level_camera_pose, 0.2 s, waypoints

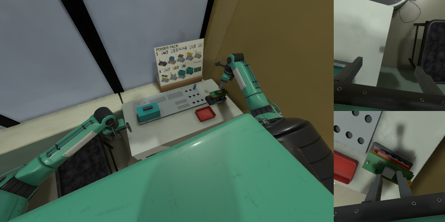R 410 595 625, 0 100 0, 54 1 84, 30. L -284 649 261, 0 100 0, -91 0 -41, 110. Base. Camera 1494, 0 83 55, 100 0 0
R603649406500600500554501584030 L429662315500600500409500459110 B500500500

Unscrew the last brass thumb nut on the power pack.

R615651408500600500571499570030
